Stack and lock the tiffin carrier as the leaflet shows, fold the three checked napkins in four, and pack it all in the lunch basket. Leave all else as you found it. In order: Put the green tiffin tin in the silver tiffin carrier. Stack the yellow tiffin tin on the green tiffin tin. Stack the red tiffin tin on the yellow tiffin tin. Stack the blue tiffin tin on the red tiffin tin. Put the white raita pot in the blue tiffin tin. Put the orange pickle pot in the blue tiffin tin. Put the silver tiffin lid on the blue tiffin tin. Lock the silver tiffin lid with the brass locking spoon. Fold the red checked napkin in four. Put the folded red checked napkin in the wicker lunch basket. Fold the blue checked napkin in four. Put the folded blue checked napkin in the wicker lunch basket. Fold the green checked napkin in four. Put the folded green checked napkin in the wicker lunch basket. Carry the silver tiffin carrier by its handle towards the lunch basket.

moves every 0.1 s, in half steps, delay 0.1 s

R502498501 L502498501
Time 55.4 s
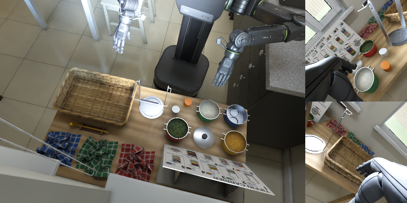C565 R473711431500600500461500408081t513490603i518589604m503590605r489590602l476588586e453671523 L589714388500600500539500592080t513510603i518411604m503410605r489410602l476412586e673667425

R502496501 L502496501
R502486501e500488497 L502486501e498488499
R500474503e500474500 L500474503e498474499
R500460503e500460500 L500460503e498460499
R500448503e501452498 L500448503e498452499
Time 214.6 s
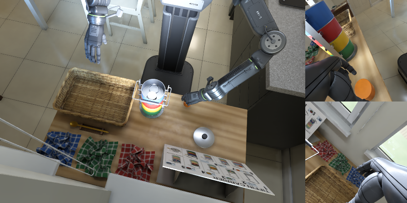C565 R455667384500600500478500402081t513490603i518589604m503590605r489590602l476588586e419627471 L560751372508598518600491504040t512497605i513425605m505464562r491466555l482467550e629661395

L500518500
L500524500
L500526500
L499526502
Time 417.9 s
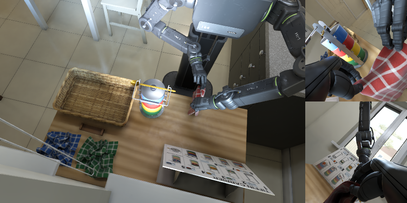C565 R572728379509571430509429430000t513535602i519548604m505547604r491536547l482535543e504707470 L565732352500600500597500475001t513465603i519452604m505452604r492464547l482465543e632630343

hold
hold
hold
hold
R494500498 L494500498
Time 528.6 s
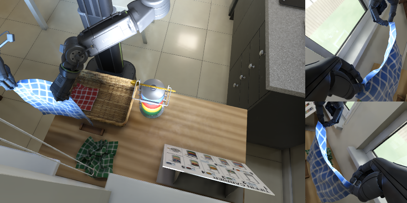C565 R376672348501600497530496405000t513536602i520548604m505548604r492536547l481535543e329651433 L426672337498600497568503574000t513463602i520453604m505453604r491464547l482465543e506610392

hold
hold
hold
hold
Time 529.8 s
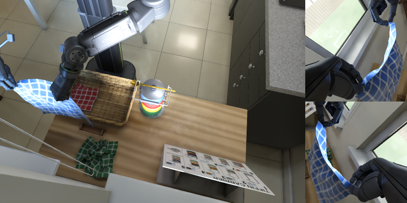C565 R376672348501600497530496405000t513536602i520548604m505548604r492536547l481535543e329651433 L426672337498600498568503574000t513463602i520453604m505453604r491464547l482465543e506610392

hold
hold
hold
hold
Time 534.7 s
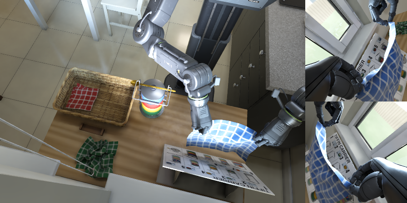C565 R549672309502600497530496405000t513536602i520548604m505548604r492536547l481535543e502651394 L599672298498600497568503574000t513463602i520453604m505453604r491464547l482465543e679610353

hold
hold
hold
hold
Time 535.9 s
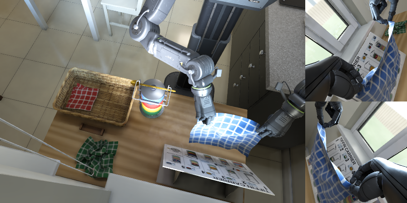C565 R554675319503599491531490405000t513536602i520549604m505548604r492536547l481535543e498654401 L606676307496600496569506572000t513463602i520453604m505453604r491464547l482465543e687612360

R531518560493496496500 L537522555497506503500
R529518561491496498500 L539522556
R529518561491498498500 L539520556497504503500
R529518561491498498500 L537520555499504502500
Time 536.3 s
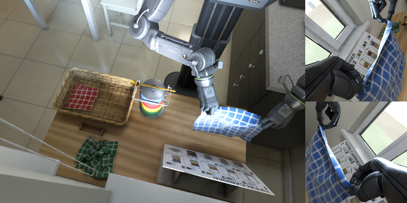C565 R560679329505599485532484407000t513536602i520549604m505548604r492536547l481535543e497658409 L613680316495600494571508570000t513463602i520453604m505453604r491464547l482465543e695613367

R528518560490498497500 L537520555499504502500
R526518562491496498500 L536520557499504502500
R524520562493498496500 L533520557497504503500
R522518563i499498500 L529520559
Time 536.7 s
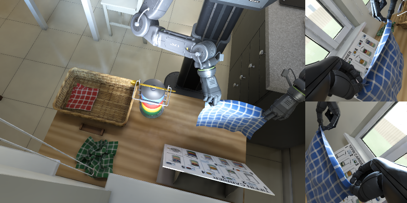C565 R565682339507598479533478408000t513536602i520549604m505548604r492536547l481535543e498663417 L620684326493600493572509568000t513463602i520453604m505453604r491464547l482465543e701613375

R520520564e510520553 L526520562
R518518565 L522520563
R517518564i500497499m500498499 L518520565
R514520564 L515520565
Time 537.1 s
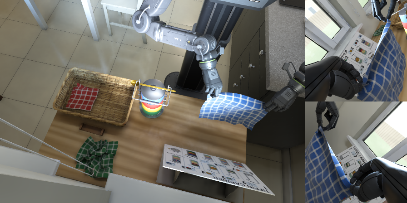C565 R569685350508597478533476409000t513536602i519549605m505548604r492536547l481535543e499666426 L625687336492599492573511567000t513463602i520453604m505453604r491464547l482465543e706612383

R512520563 L514520567
R513520566 L514520567
R513518566 L511518567
R513518566 L513518566
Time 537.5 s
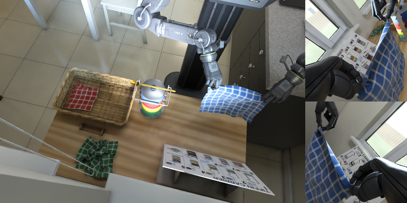C565 R571689361508597478533476409000t514536602i520548605m506548604r492536547l481535543e500668435 L627691347492599492573511567000t513463602i520453604m505453604r491464547l482465543e708611388

R514518564 L513520566
R514520564 L514520567
R514522564 L514522567
R512524563 L513522566
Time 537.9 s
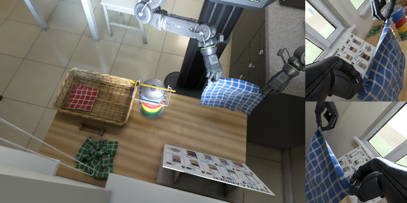C565 R574692372508597478533476409000t514536602i520548605m506548604r492536547l481535543e501668445 L630694358492599492573511567000t513463602i520453604m505453604r491464547l482465543e710610392

R512526563 L514526564
R512530560e498492546 L514530561
R511534559 L512534560
R509538555500498500500 L509536557
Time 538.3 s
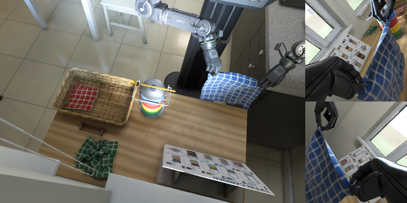C565 R576697382508597478533476409000t514536602i520548605m506548604r492536547l481535543e501667454 L632699369492599492573511567000t513463602i520453604m505453604r491464547l482465543e711610395

R508544546 L508542549
R506550536 L506550539
R505558522 L503558524e487538484
R501560511 L502562513
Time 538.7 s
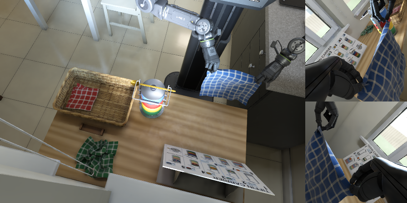C565 R578704390508597478534476409000t514536602i520548604m506548604r492536547l481535543e501666461 L634706377492599492573511567000t513463602i520453604m505453604r491464547l482465543e710614395

R499554504 L500556503501502498500
R499542502 L499544502
R499524502 L499524502
L499510502500500500500
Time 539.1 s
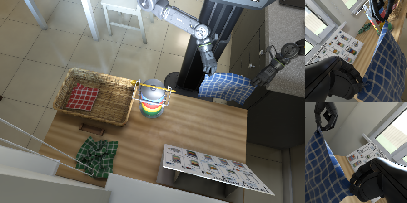C565 R579714391508597478534476409000t514536602i520548604m506548604r492536547l481535543e503666462 L635716379492599493574510567000t513463602i520453604m505453604r491464547l482465543e707621392

R497502503
hold
hold
hold
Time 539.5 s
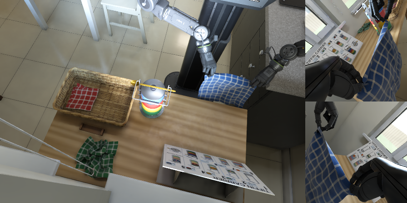C565 R578715392508597478534476409000t514536602i520548604m506548604r492536547l481535543e503666462 L635718379492599493574510567000t513463602i520453604m505453604r491464547l482465543e707622392

hold
R498500499 L498500499
hold
R498502499
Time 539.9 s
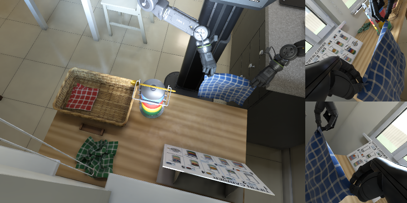C565 R578715392508597478534476409000t514536602i520548604m506548604r492536547l481535543e503666462 L635718379492599493574510567000t513463602i520453604m505453604r491464547l482465543e707622392

hold
hold
hold
hold
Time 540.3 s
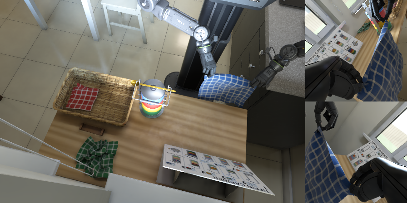C565 R578715391508597478534476409000t514536602i520548604m506548604r492536547l481535543e503666462 L634718379492599493574510567000t513463602i520453604m505453604r491464547l482465543e707622392

hold
hold
hold
hold
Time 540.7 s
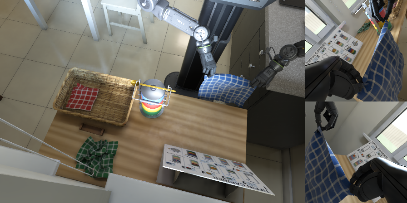C565 R578715391508597478534476409000t514536602i520548604m506548604r492536547l481535543e503666462 L634718379492599493574510567000t513463602i520453604m505453604r491464547l482465543e707622392

hold
hold
hold
hold
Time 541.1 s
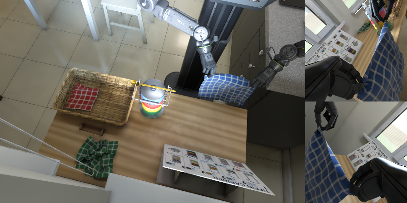C565 R578715391508597478534476409000t514536602i520548604m506548604r492536547l481535543e503666462 L634718379492599493574510567000t513463602i520453604m505453604r491464547l482465543e707622392

hold
hold
hold
hold
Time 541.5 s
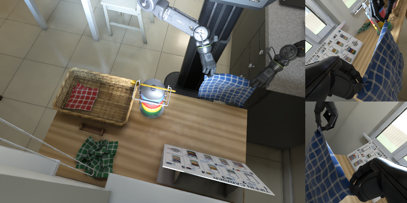C565 R578715391508597478534476409000t514536602i520548604m506548604r492536547l481535543e503666462 L634718379492599493574510567000t513463602i520453604m505453604r491464547l482465543e707622392

hold
hold
hold
hold
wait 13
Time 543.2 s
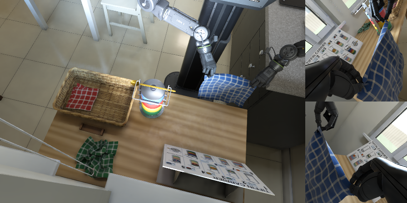C565 R578715391508597478534476409000t514536602i520548604m506548604r492536547l481535543e503666462 L634718379492599493574510567000t513463602i520453604m505453604r491464547l482465543e707622392

hold
hold
hold
hold
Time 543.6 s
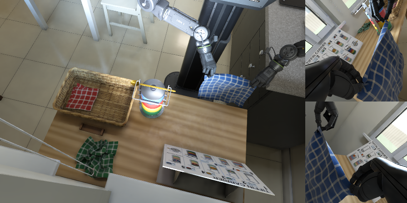C565 R578715391508597478534476409000t514536602i520548604m506548604r492536547l481535543e503666462 L634718379492599493574510567000t513463602i520453604m505453604r491464547l482465543e707622392

hold
hold
hold
hold
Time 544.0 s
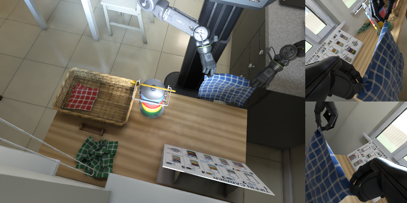C565 R578715391508597478534476409000t514536602i520548604m506548604r492536547l481535543e503666462 L634718379492599493574510567000t513463602i520453604m505453604r491464547l482465543e707622392

hold
hold
hold
hold
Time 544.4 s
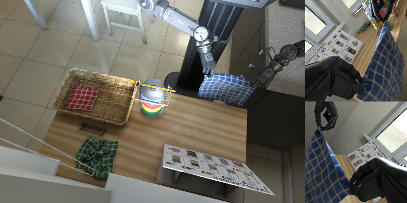C565 R578715391508597478534476409000t514536602i520548604m506548604r492536547l481535543e503666462 L634718379492599493574510567000t513463602i520453604m505453604r491464547l482465543e707622392

hold
hold
hold
hold
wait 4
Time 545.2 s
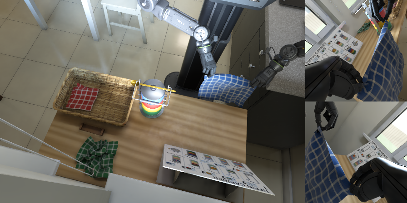C565 R578715391508597478534476409000t514536602i520548604m506548604r492536547l481535543e503666462 L634718379492599493574510567000t513463602i520453604m505453604r491464547l482465543e707622392

hold
hold
hold
hold
hold
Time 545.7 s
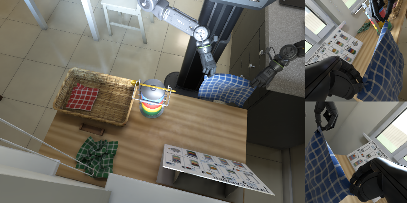C565 R578715391508597478534476409000t514536602i520548604m506548604r492536547l481535543e503666462 L634718379492599493574510567000t513463602i520453604m505453604r491464547l482465543e707622392

hold
hold
hold
hold
